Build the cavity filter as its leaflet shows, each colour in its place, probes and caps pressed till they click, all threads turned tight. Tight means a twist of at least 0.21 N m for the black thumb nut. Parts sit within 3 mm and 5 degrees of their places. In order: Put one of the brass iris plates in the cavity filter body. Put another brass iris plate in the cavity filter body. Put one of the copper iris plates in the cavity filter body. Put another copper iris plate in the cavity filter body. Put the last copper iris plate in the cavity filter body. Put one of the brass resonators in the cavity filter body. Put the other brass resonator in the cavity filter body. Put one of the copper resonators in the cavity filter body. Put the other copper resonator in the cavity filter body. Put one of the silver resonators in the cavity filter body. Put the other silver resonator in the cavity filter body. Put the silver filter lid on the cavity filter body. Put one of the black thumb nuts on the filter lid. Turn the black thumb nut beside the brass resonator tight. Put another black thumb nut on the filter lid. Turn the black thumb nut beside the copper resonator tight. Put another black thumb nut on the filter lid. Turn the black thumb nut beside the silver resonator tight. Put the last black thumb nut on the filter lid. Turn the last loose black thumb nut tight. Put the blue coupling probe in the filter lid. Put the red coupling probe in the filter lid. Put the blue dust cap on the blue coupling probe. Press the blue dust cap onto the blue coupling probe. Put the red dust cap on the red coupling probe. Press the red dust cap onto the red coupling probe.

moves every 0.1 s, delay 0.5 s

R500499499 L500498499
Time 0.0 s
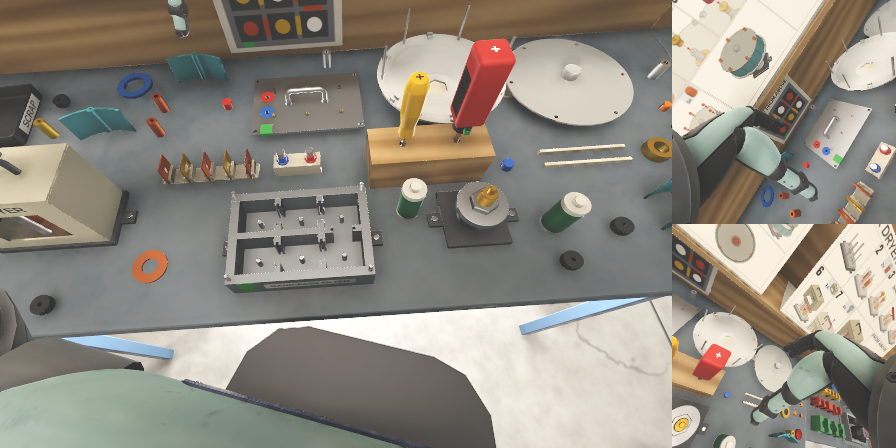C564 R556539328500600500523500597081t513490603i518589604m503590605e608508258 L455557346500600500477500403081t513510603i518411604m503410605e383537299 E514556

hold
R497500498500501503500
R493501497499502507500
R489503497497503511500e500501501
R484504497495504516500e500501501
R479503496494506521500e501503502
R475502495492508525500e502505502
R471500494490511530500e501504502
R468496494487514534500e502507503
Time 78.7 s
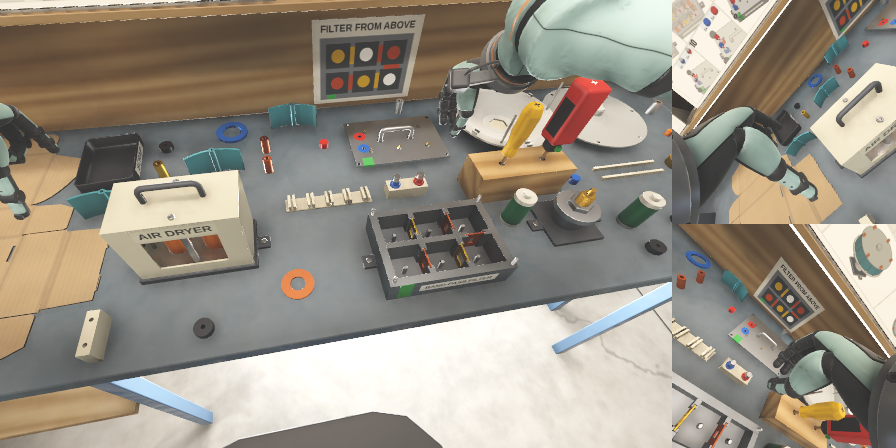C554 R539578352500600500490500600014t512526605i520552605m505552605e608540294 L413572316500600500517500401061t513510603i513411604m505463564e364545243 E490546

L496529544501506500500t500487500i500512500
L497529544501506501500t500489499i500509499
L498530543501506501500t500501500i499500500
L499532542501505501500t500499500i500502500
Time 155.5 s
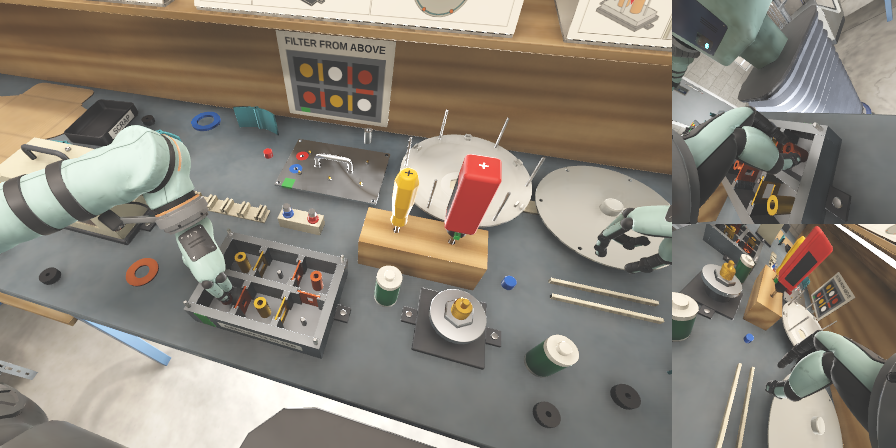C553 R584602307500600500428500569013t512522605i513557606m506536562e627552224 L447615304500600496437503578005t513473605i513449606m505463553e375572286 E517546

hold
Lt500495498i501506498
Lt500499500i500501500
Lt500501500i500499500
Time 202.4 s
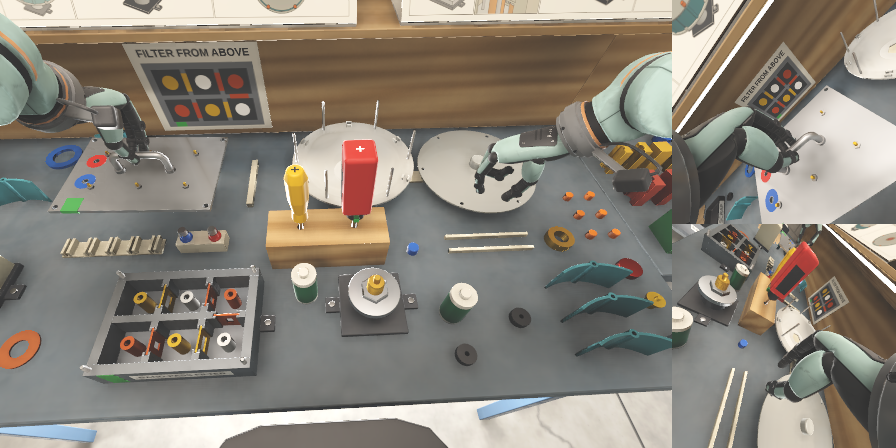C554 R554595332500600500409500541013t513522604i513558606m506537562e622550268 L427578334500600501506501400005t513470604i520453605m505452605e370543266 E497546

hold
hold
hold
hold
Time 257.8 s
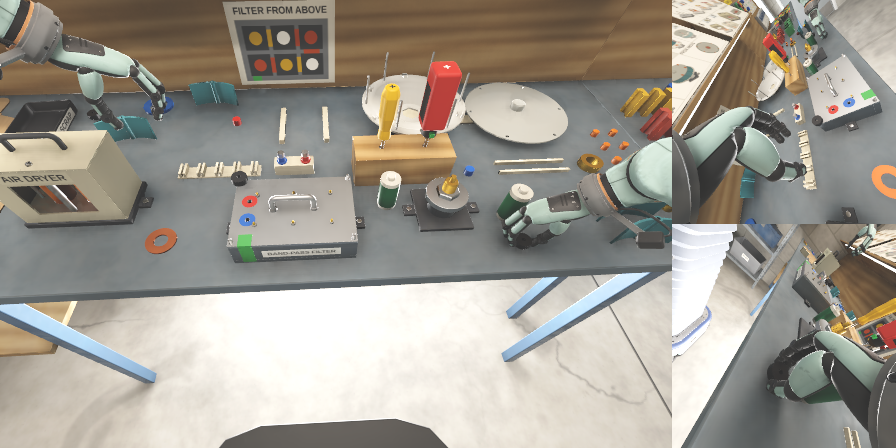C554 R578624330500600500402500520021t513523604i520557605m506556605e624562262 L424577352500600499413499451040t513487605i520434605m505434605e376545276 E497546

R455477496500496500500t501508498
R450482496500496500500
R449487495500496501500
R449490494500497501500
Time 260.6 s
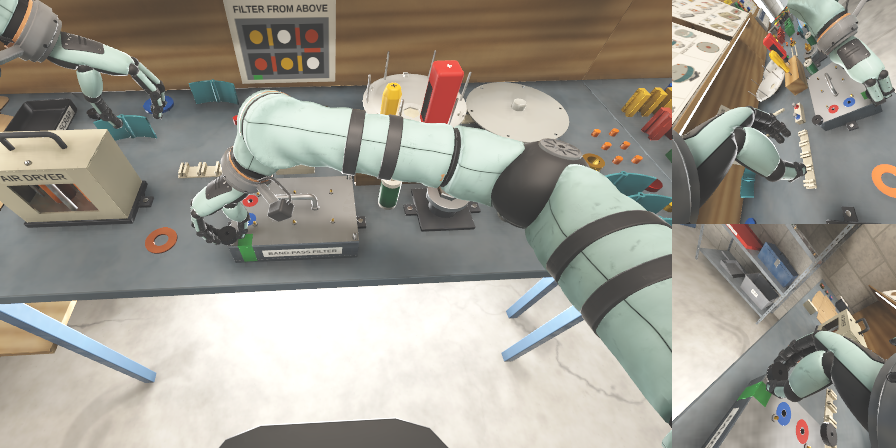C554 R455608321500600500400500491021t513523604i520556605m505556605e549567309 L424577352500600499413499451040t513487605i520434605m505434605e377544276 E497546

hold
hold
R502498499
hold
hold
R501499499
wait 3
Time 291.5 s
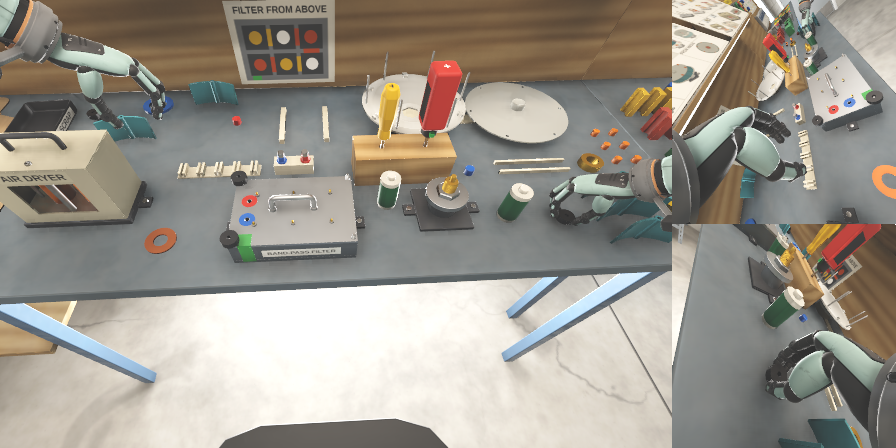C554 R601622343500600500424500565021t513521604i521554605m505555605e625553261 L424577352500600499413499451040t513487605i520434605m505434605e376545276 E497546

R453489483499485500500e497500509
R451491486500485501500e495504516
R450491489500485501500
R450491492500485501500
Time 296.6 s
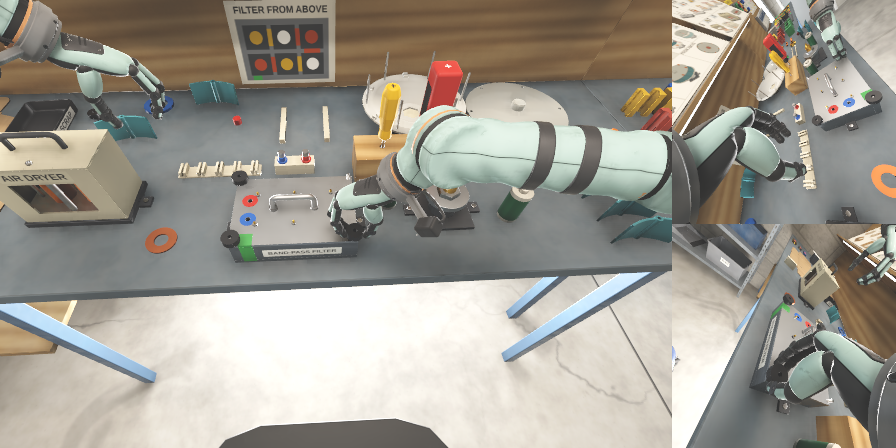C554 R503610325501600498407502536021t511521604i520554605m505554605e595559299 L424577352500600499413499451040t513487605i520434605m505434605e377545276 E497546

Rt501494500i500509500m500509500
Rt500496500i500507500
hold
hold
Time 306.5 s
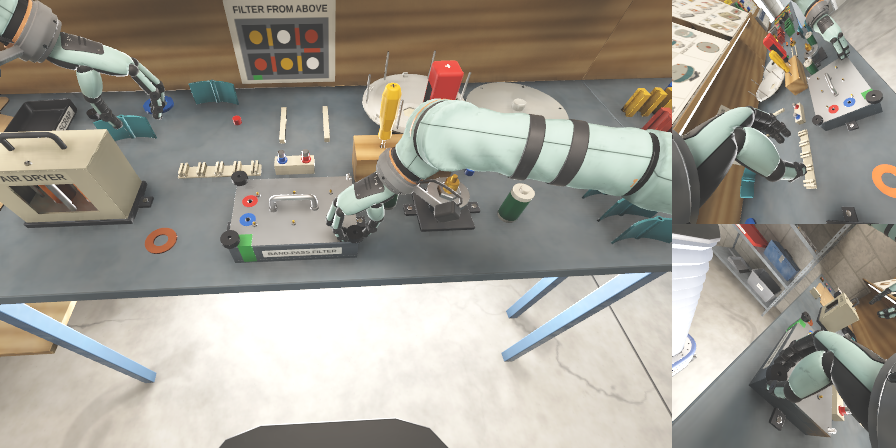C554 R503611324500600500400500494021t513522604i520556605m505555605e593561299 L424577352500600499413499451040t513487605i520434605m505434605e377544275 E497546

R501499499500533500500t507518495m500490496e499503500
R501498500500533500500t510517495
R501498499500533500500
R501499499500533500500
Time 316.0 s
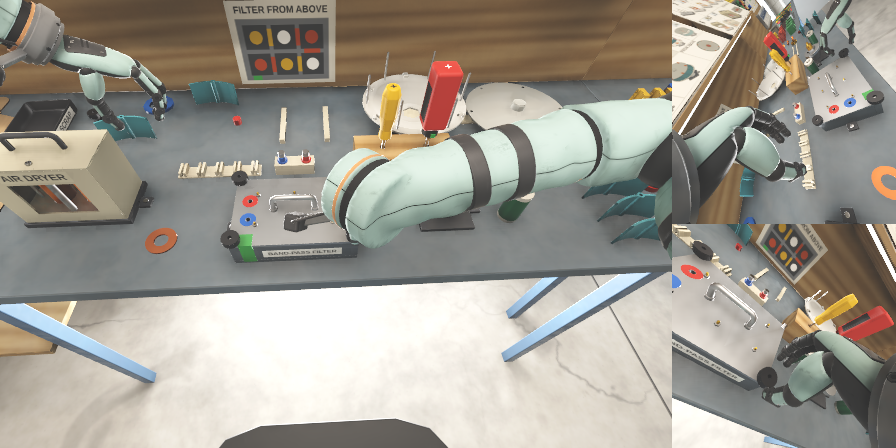C554 R505604325500600500514500599041t512513604i520566605m506566605e576550308 L425579351500600499415499448040t513487605i520434605m505434605e376545275 E497546

R531458506 L521516488500485500500
R529460506 L516512490500489500500
R525465505e517491483 L511507493500493500500
R518474503 L506503496500496500500
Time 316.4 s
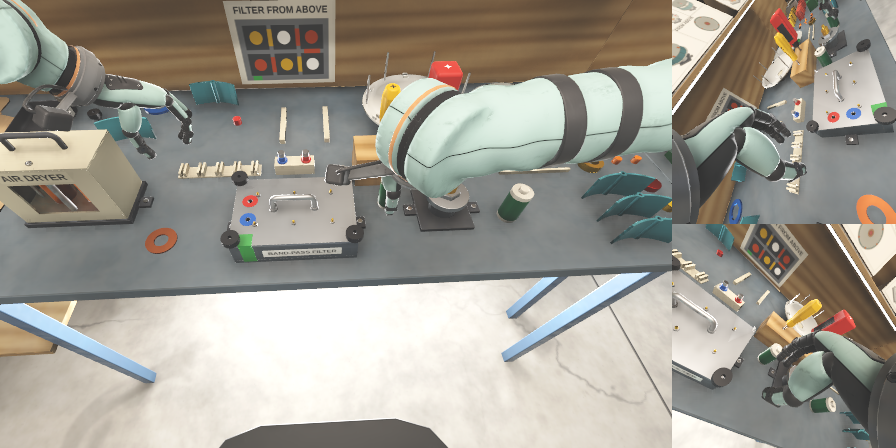C554 R516588328500600500514500599041t512513604i520566605m506566605e588539302 L435586346499600500429499430040t513487605i520434605m505434605e374545272 E497546

R511484502
R505492500
hold
R500498499
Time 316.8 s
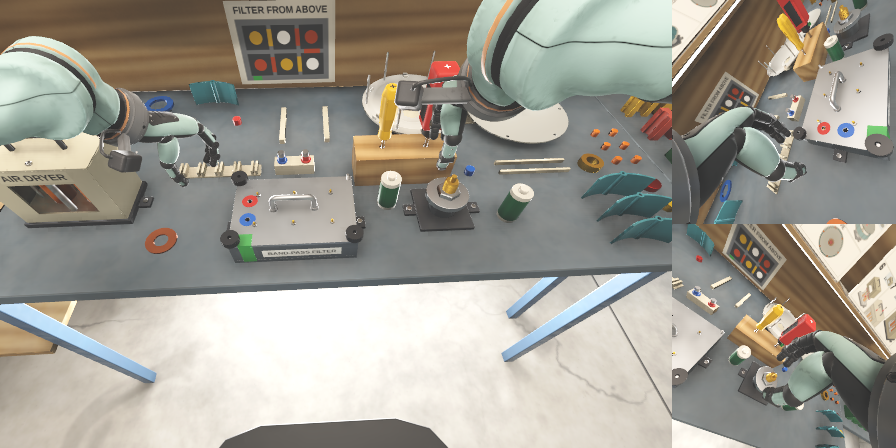C554 R530570331500600500514500599041t512513604i520566605m506566605e600530292 L443594341500600500445500417040t513487605i520434605m505434605e374546273 E497546

hold
hold
hold
hold
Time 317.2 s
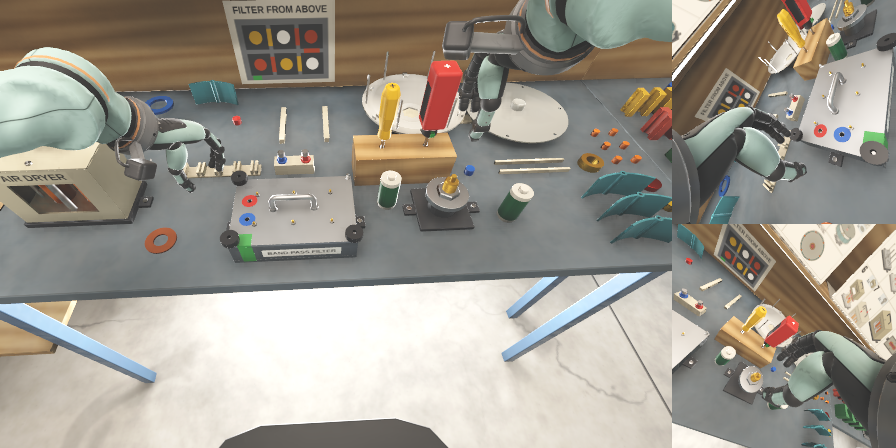C554 R535562332500600500514500599041t512513604i520566605m506566605e604528288 L445595340500600500448500415040t513487605i520434605m505434605e375546274 E497546

L501498499
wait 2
B501500500
B507503500
R500499499 B518510500
B530516501
B540521501
R495500505499500499500 B547526501
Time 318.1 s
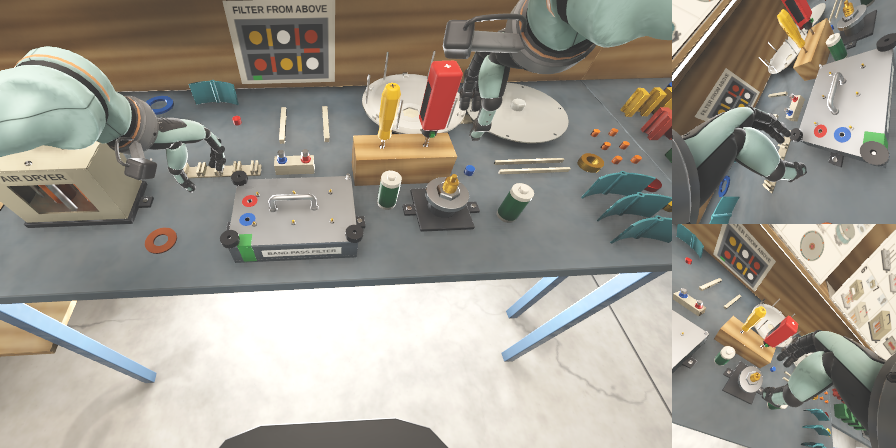C554 R535562332500600500514500599041t512513604i520566605m506566605e604528288 L445595340500600500448500415040t513487605i520434605m505434605e375546274 E497546

B551528501
B551527502
B547525502
B541522501
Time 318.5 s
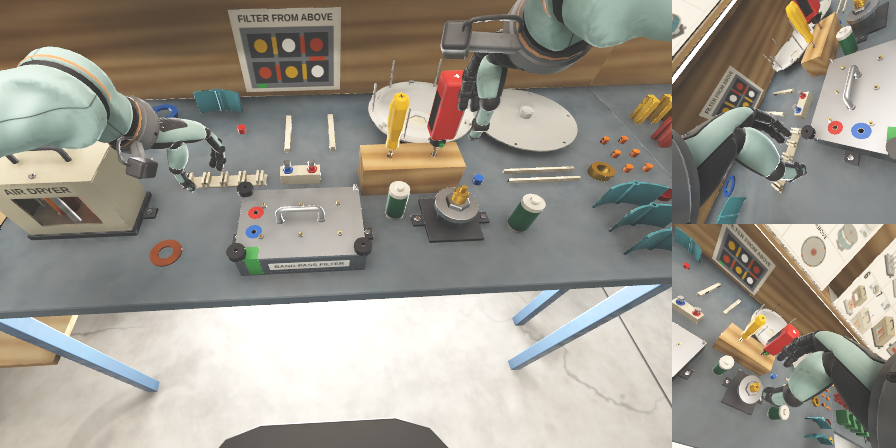C554 R535562333500600501514499599041t512513604i520566605m506566605e604528288 L444594341499600501448500415040t513487605i520434605m505434605e375546274 E497546

B532518500
B521511500
B509504501
hold
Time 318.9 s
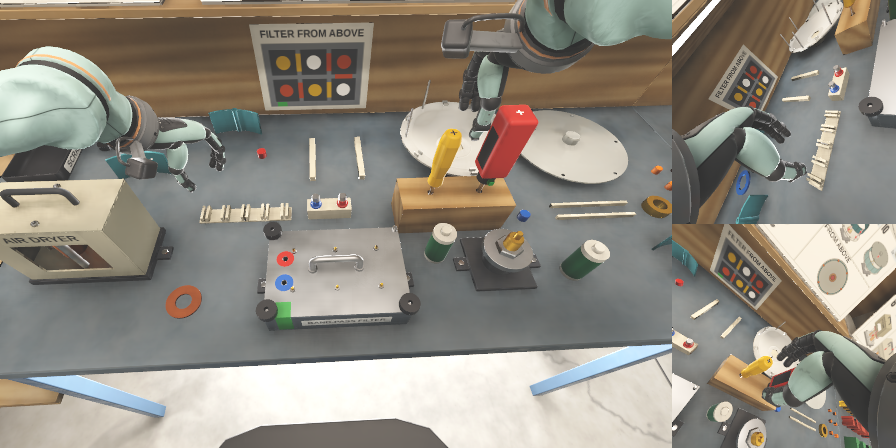C554 R535562332501600499514501599041t512513604i520566605m506566605e606528284 L445595340500600500448500415040t513487605i520434605m505434605e377546271 E497546

hold
hold
hold
hold
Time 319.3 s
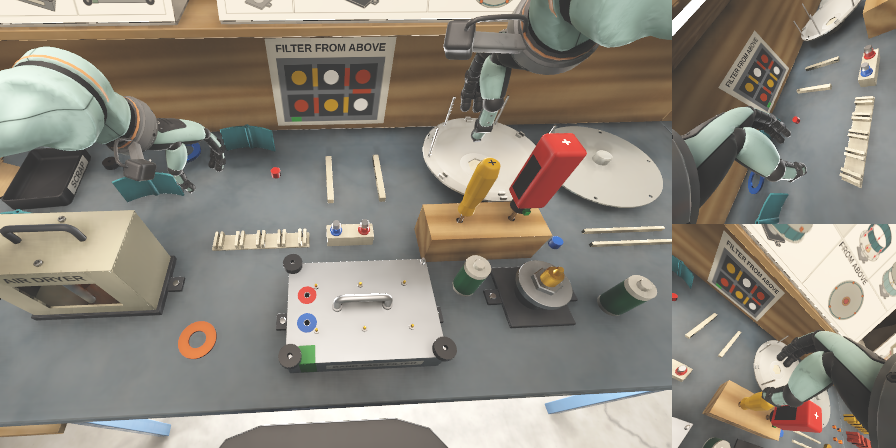C554 R536562331501600499514501599041t512513604i520566605m506566605e606527285 L446595339500600500448500415040t513487605i520434605m505434605e376545271 E497546

hold
hold
hold
hold
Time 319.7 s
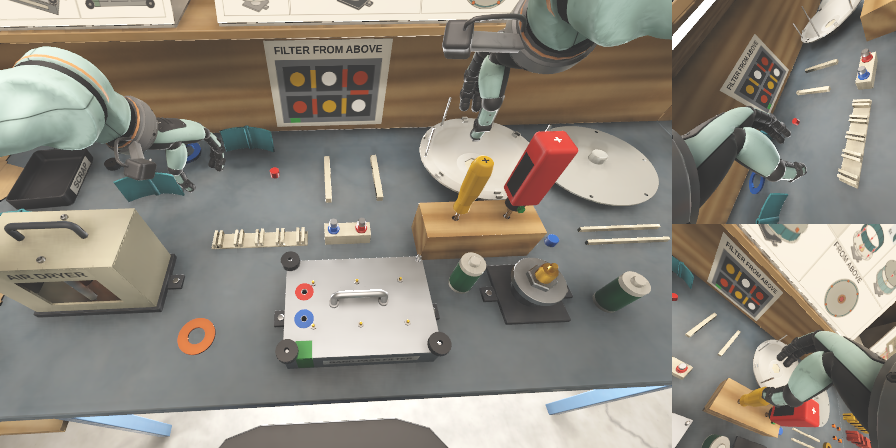C554 R535562332500600500514500599041t512513604i520566605m506566605e603528289 L445594340500600501448500415040t513487605i520434605m505434605e374546275 E497546

R500486499 L490498505501497499500t499501500i500499500m500499500
R500475500 L477499513503494498500
R499475499 L468498520505492498500
R499481498 L463497524507491497500
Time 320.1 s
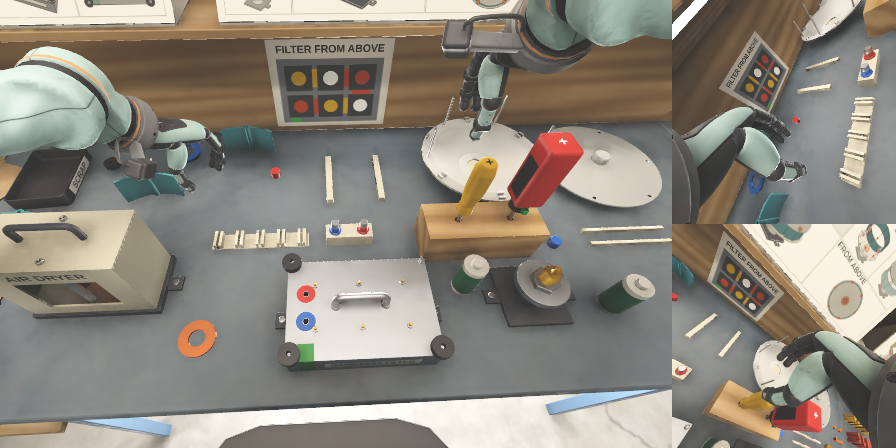C554 R535562332500600500514500599041t512513604i520566605m506566605e604528288 L445595340500600500448500415040t513487605i520434605m505434605e375546274 E497546

R500489498 L460499525508490497500
L461501526508490497500
L460503526508490497500
L460506525508490498500
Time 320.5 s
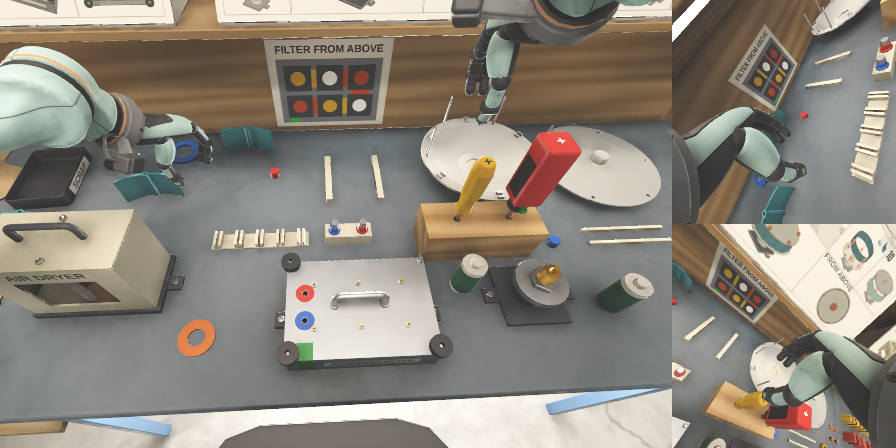C554 R535556332500600500514500599041t512513604i520566605m506566605e603525287 L438595344502600503453504412041t513488605i520434605m505433605e373546272 E497546

L460509523508490498500
L460513521506490499500
L460518519503490500500
L462521516500489501500
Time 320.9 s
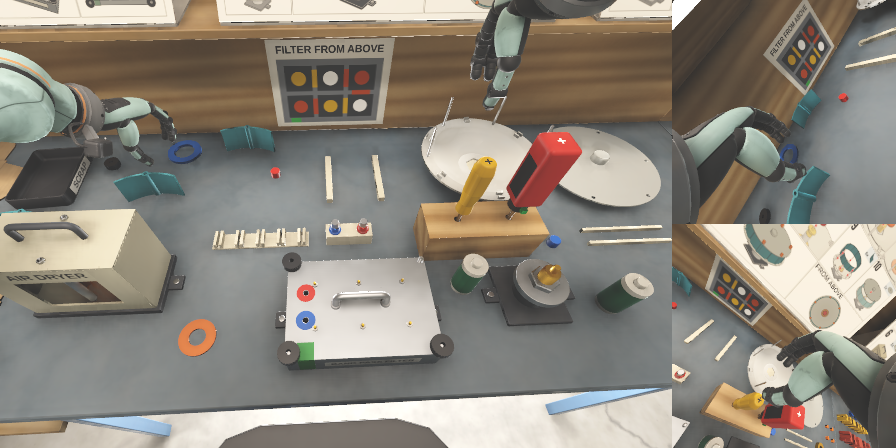C554 R535552332500600500514500599041t512513604i520566605m506566605e602522287 L421595357505599515467516407042t512488605i520433605m505433605e371548267 E497546

L465524514496489501500
L467526512492490501500
R501499499 L472524510489491501500
L479520508487492501500
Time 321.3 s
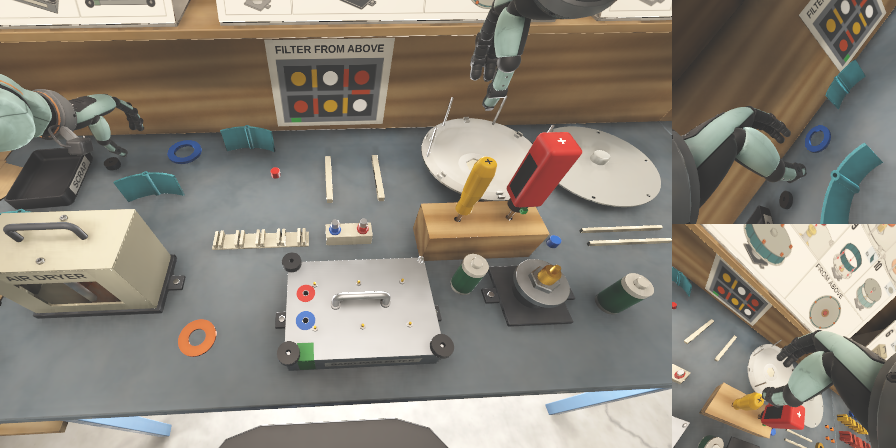C554 R535552332500600500514500599041t512513604i520566605m506566605e603522287 L403601368505597524482525405042t512488605i520433605m505433605e370552266 E497546

L486515505488494501500
L492509504491496500500
L497503502495498500500
L501499500
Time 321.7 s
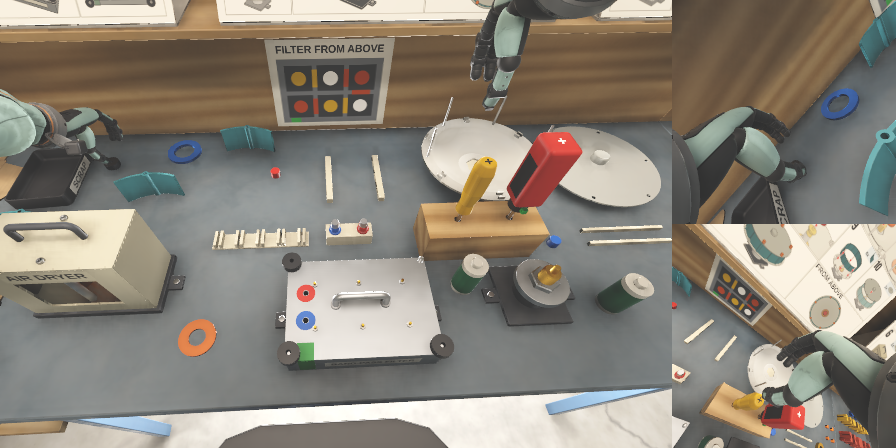C554 R535552332500600500514500599041t512513604i520566605m506566605e603522287 L386612374501599516497516401042t512488605i520433605m505433605e373558271 E497546

hold
hold
hold
hold
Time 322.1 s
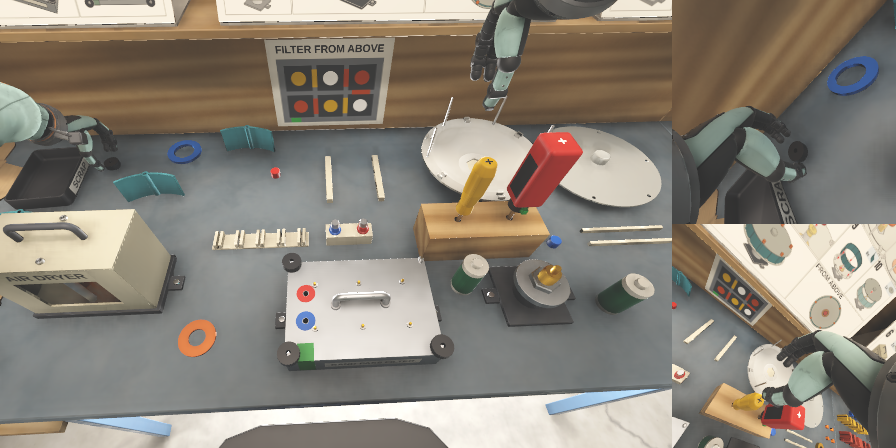C554 R535552332500600500514500599041t512513604i520566605m506566605e602522286 L380619376501600500505500400042t512488605i520433605m505433605e380561279 E497546

hold
L501504500
L500510502
L500510501
L501507500
L501503499
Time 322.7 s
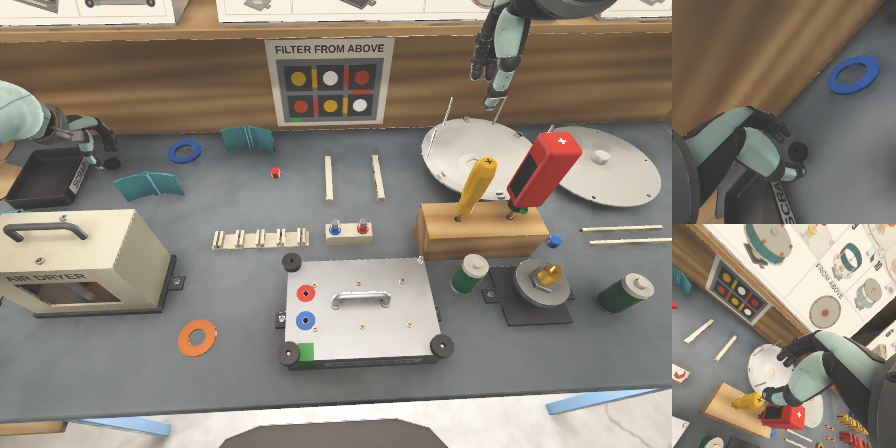C554 R535552332500600500514500599041t512513604i520566605m506566605e603522287 L380619376500600500505500400042t512488605i520433605m505433605e381561280 E497546

hold
hold
Lt500497500i500502500m500503500
Lt500495500i500505500m500505500
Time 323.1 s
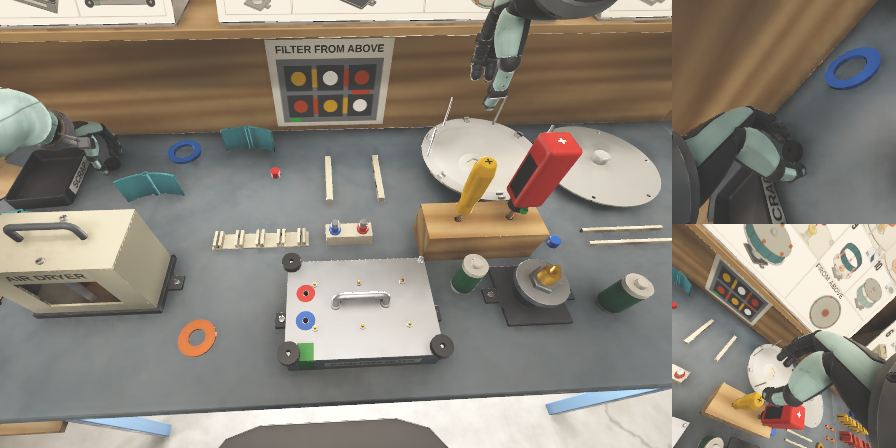C554 R535552332500600500514500599041t512513604i520566605m506566605e603522286 L380623377500600500505500400042t512488605i520433605m505433605e383564281 E497546

Lt500495500
Lt500495500i500504500m500505500
Lt500495500i500504500m500505500
Lt500495500i500504500m500505500
Lt500495500i500504500m500505500
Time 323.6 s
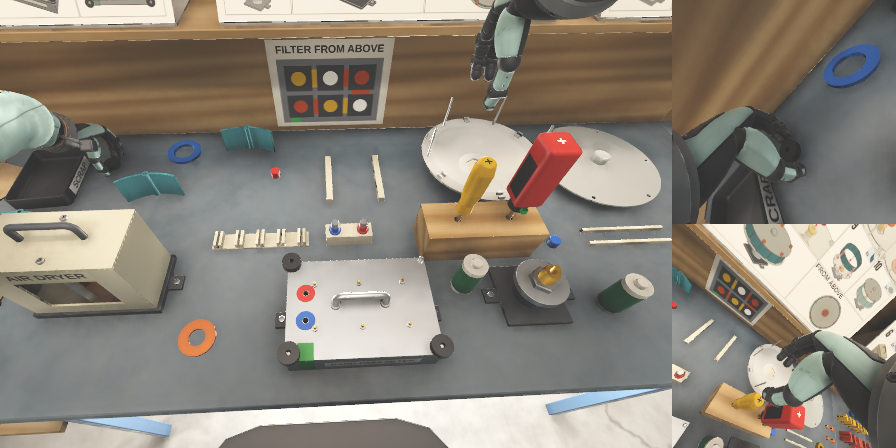C554 R535552332500600500514500599041t512513604i520566605m506566605e603522287 L380624377500600500505500400040t512487605i520434605m505435605e383565282 E497546

Lt500495500i500504500m500505500
Lt500499500i500504500m500501500
Li500504500
Lt500500499i500504500m500499499
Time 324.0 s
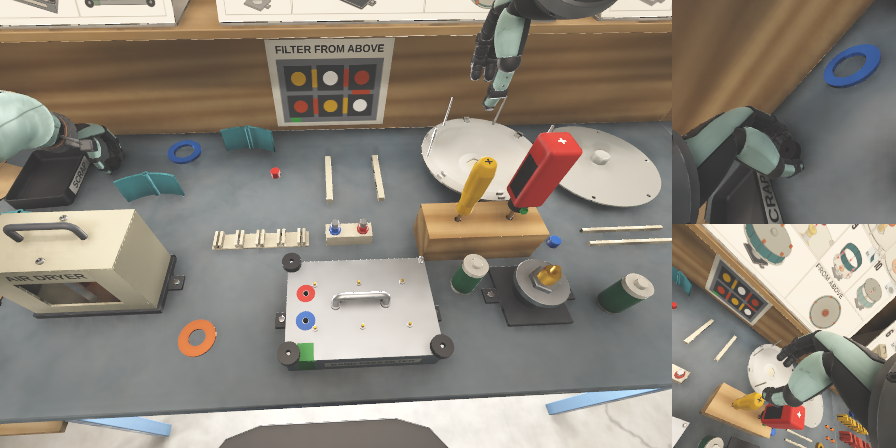C554 R535552332500600500514500599041t512513604i520566605m506566605e603522287 L380624377500600500505500400028t513481605i520440605m505441605e383565282 E497546

Lt500494499i500500499m500503499
Lt501489498i500501499m500505499
Lt501489498i500502499
hold
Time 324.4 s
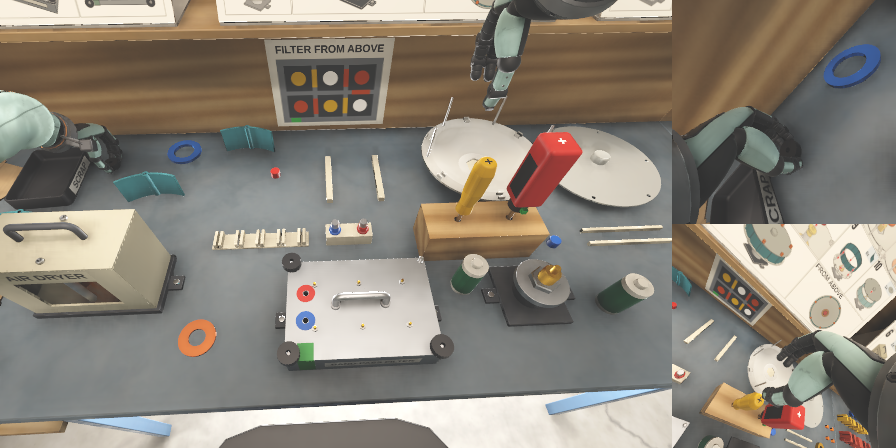C554 R535552332500600500514500599041t512513604i520566605m506566605e602522287 L380624377500600500505500400023t513479605i520444605m505443606e383565282 E497546

Li499504499m500505498
Lm500506498
hold
hold
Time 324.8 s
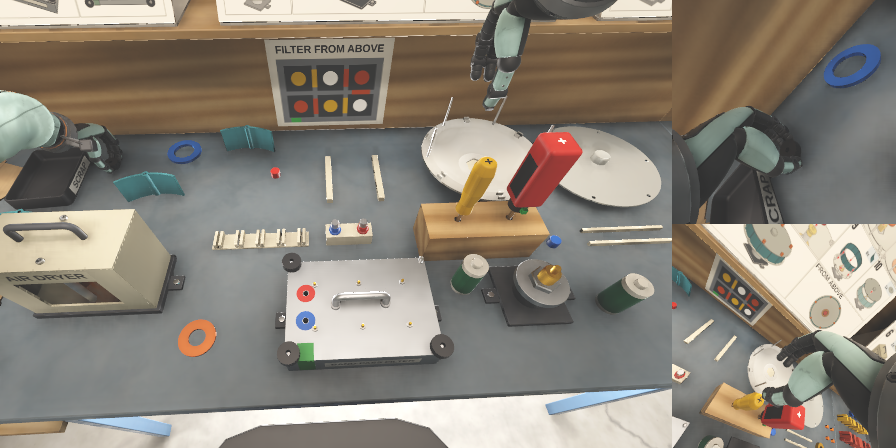C554 R535552332500600500514500599041t512513604i520566605m506566605e603522287 L380624377500600500505500400021t513477605i520444605m505443605e383565282 E497546

L505487495504500501500
L512475492508501501500t500490497e483483485
L521468487511503500500
L530464482513504500500t501489497i500505499m500507498
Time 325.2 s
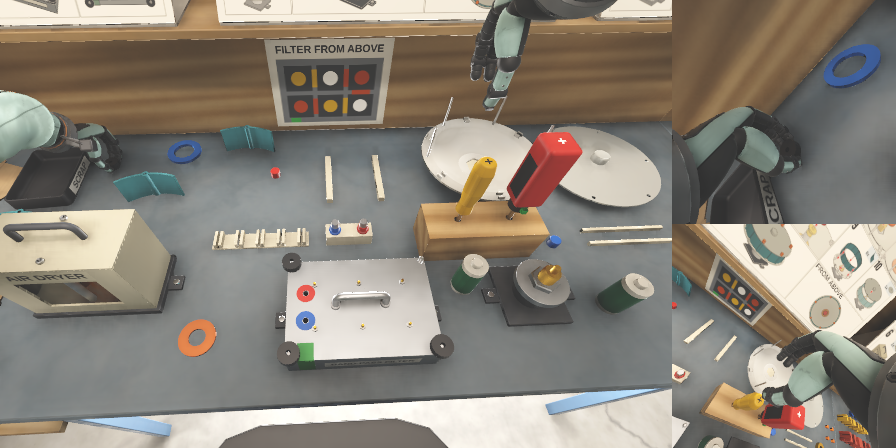C554 R535552332500600500514500599041t512513604i520566605m506566605e603522287 L380624377500600500505500400020t513477605i520445605m505444605e383565282 E497546

L538465480512505500500
L542469481510505499500
L546476482506505499500t500489497m499507497
L548481482503506499500
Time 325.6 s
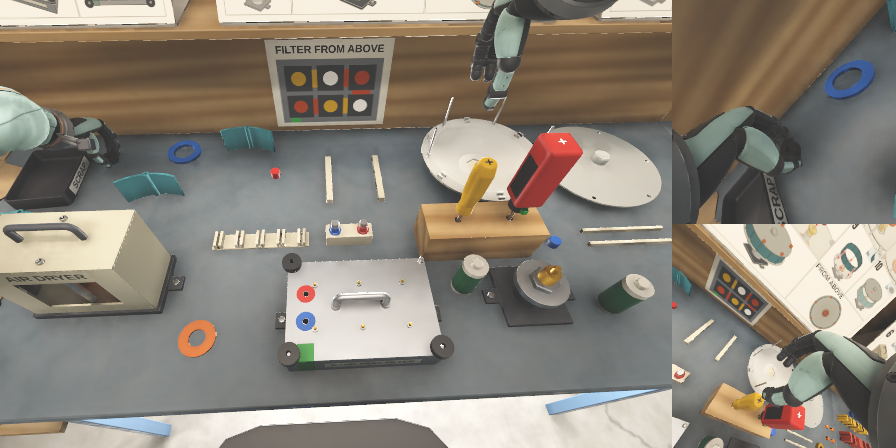C554 R535552332500600500514500599041t512513604i520566605m506566605e603523286 L384617375499600508504508400020t513477605i520445605m506444605e379561277 E497546

L550485481499506500500
L551490481496505500500
L551493481495505500500
L550496480493505501500
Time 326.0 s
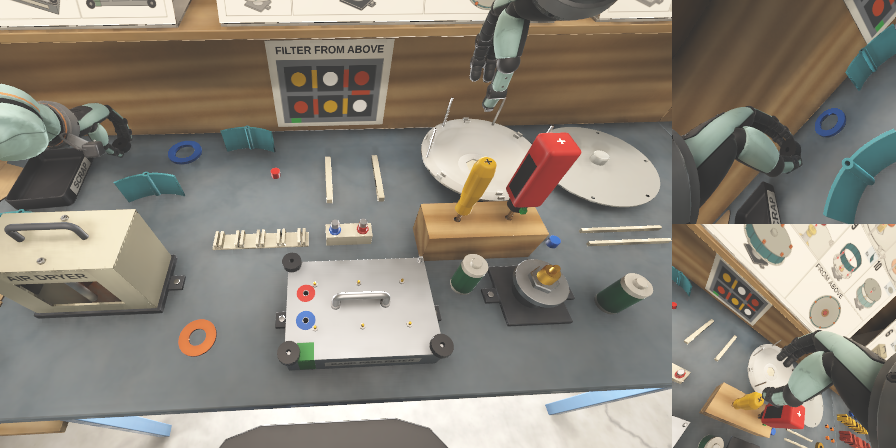C554 R535552332500600500514500599041t512513604i520566605m506566605e603523287 L400604368500597525497525403020t513477604i520445605m506444606e371554268 E497546

L550498479491505501500
L550500479490504501500
L549501479490504501500e521497526
L549501478490505501500
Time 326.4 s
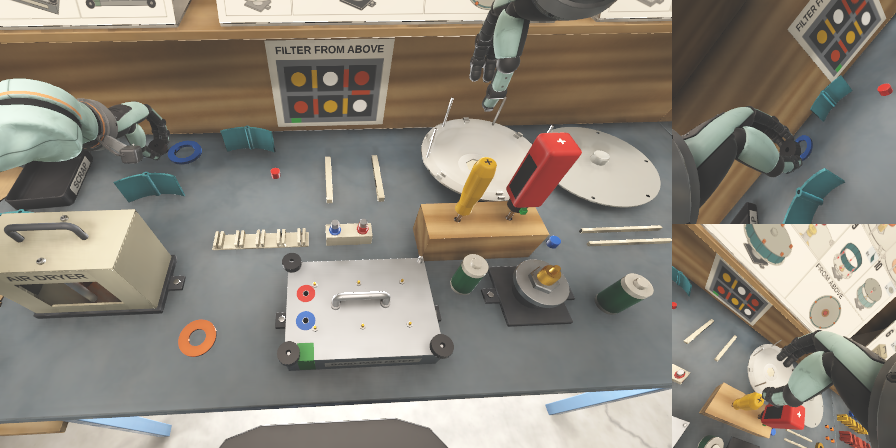C554 R535552332500600500514500599041t512513604i520566605m506566605e602523287 L422599360502597523489523403020t513477604i520445605m505444605e371553269 E497546

L549502477491505502500
L549503477491504502500
L548504476491504502500
L548503476492504502500
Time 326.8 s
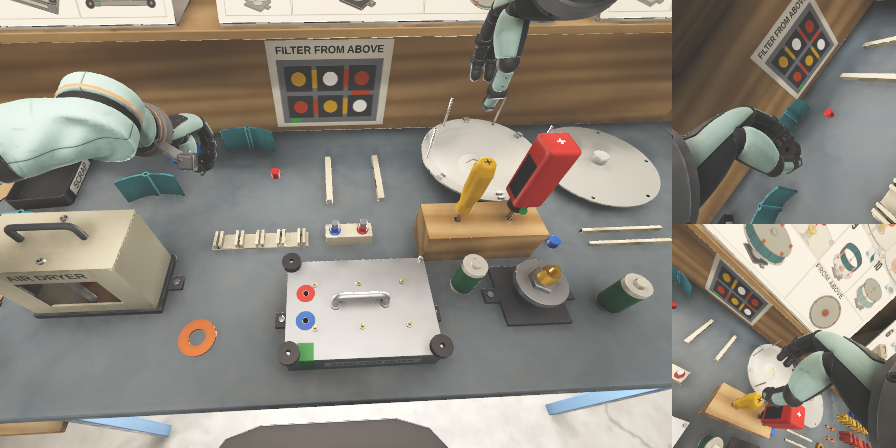C554 R535552332500600500514500599041t512513604i520566605m506566605e602523287 L444599350501600510482510402020t513477604i520445605m505444605e378553278 E497546

L547503476493504502500
L547504476494505501500
L548504476496505500500
L548504476498504500500
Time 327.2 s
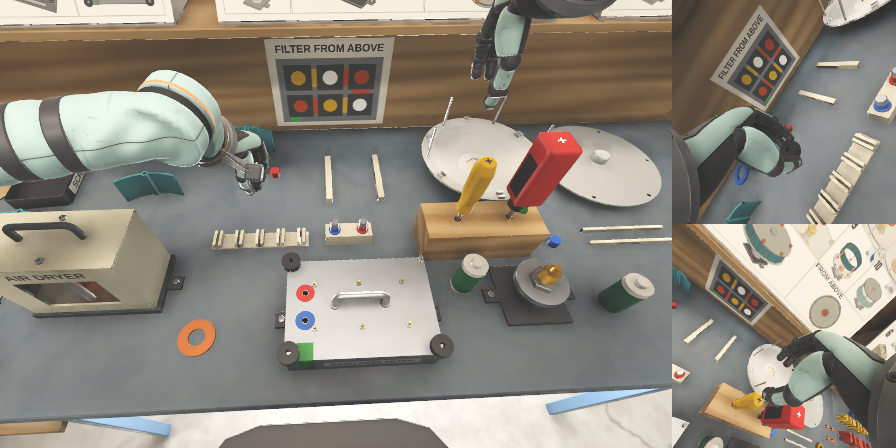C554 R535552332500600500514500599041t512513604i520566605m506566605e602522287 L466600340498600495476495403020t513477604i520445605m505444605e390552289 E497546

L548503477500504500500
L548504478501504499500
L548504480504504498500
L545504482507504497500
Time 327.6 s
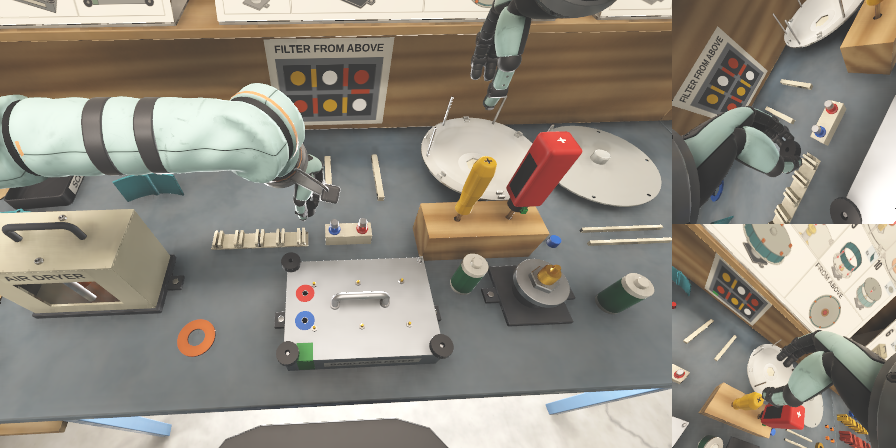C554 R535552332500600500514500599041t512513604i520566605m506566605e602522286 L487603329495599486469485406020t513477604i520445605m505444605e406551299 E497546

L537503486507504496500
L529502490507503496500
L521501493506502496500
L514500495504502497500
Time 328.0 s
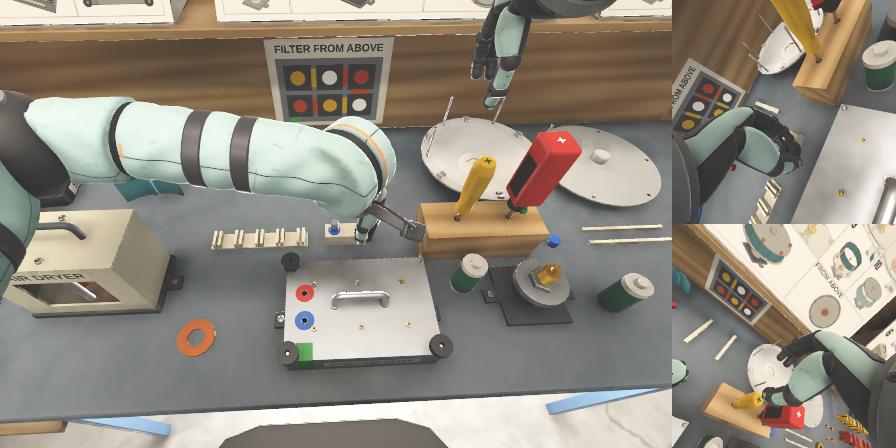C554 R535552332500600500514500599041t512513604i520566605m506566605e602522286 L509605320494599486464485408020t513477604i520445605m505444605e426551305 E497546

L506500497
L501499498501500499500
L499498499
hold
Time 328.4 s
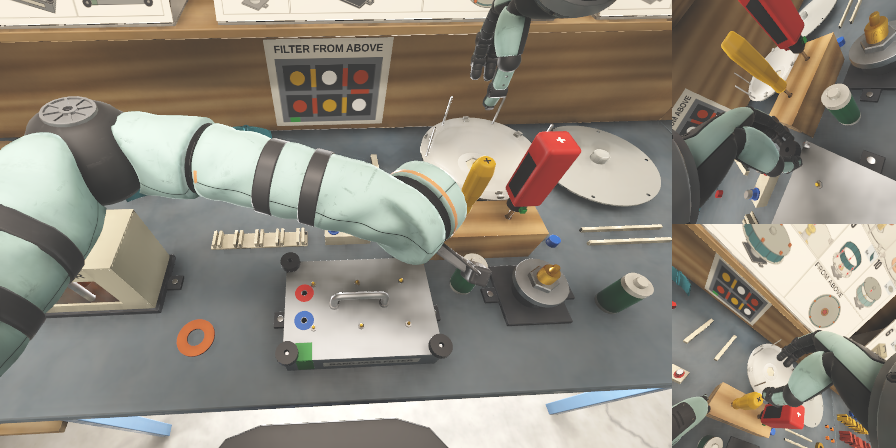C554 R535552332500600500514500599041t512513604i520566605m506566605e602522287 L525607315498600497459496409020t513477604i520445605m505444605e441554305 E497546

hold
hold
L498498499
L497498499
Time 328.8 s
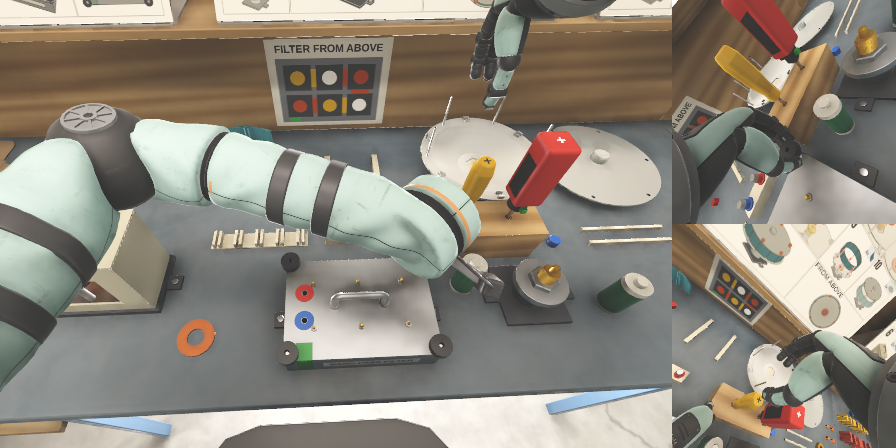C554 R535552332500600500514500599041t512513604i520566605m506566605e602522287 L528608314500600500458500409020t513477604i520445605m505444605e444555305 E497546

hold
L499499499
hold
hold
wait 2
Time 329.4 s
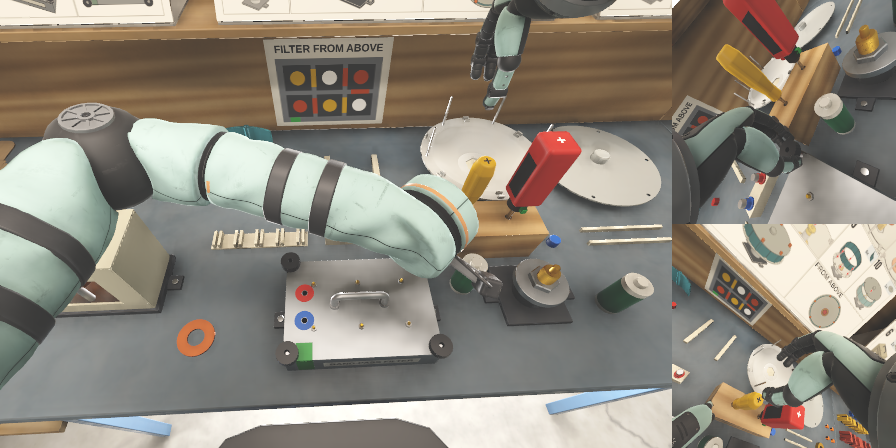C554 R535552332500600500514500599041t512513604i520566605m506566605e602522287 L528608314500600500458500409020t513477604i520445605m505444605e444555305 E497546

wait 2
L499500498500500501500
L499502497
L499502498
L499503499
L499503499
L499502499
hold
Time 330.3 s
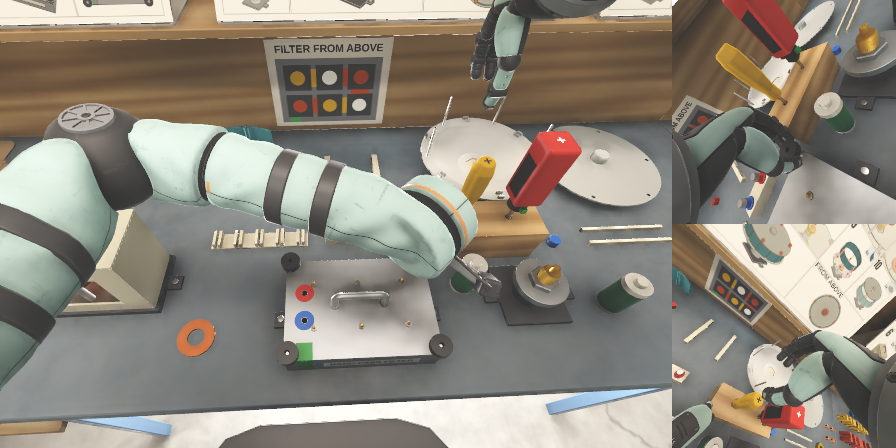C554 R535552332500600500514500599041t512513604i520566605m506566605e602522287 L528608314499600500458500409020t513477604i520445605m505444605e444555305 E497546

L499498499
hold
Lt499489497i499504499
hold
